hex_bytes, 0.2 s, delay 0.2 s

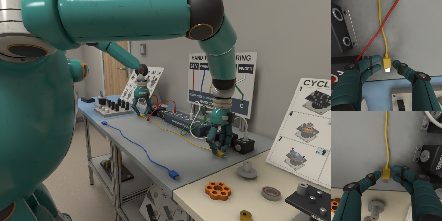R 183 298 652, 0 100 0, 76 0 65, 24, tips 0 -21 146, 12 20 146, -12 20 147. L -130 299 1117, -1 100 -1, -90 -1 -44, 24, tips 0 21 146, 12 -20 147, -12 -20 146. Base. Camera 1126, 0 25 97, 100 -1 0

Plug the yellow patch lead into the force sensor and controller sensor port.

8037FD805800800800CDD800800800800800800800800800802805810800800800CDA800800800800800800800800800800800800
